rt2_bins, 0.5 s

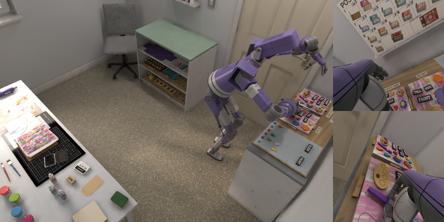R 476 30 42, 0 0 -100, 53 85 0, 3, tips 18 33 106, 18 59 108, 6 44 63, -10 43 56. L 477 162 399, 0 0 -100, -100 0 0, 96, tips 15 12 123, 21 -106 124, 4 -106 125, -13 -107 122. Base. Camera 321 -1618 1440, -37 59 -72, 84 54 1

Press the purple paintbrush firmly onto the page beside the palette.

0 128 128 117 128 128 128 255 128 128 129 128 128 128 128 128 128 128 128 128 128 128 128 128 128 128 0 128 128 128 128 128 128 128 128 128 128 128 128 128 128 128
